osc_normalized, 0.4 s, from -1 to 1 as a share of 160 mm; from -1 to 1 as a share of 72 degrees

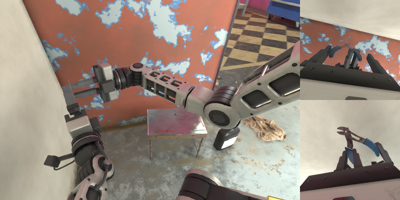R 586 -137 555, 53 85 2, -17 13 -98, 17. L 566 -113 532, 84 -50 20, -17 10 98, 110. Camera 202 77 838, 39 -66 -65, -87 -50 -1

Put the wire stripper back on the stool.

[0.032, -0.015, 0.000, 0.036, 0.063, 0.004, 1.00, 0.000, 0.000, 0.000, 0.000, 0.000, 0.000, -1.00]
